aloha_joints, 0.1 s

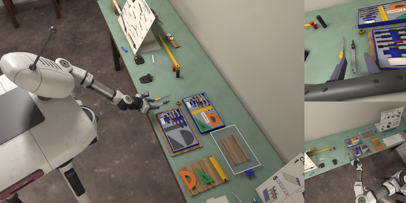R joints -81 100 128 127 6 -33 76, 717 137 823, 81 -10 -58, -12 -99 0, 46. Torso joints 652. Base. Camera 69 -724 2186, 37 51 -78, 80 -60 -1
[-1.415, 1.748, 2.240, 2.224, 0.097, -0.577, 1.329, 0.42, 0.652, 0.000, 0.000, 0.000]

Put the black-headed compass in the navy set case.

[-1.402, 1.741, 2.240, 2.197, 0.100, -0.553, 1.330, 0.25, 0.652, 0.000, 0.000, 0.000]
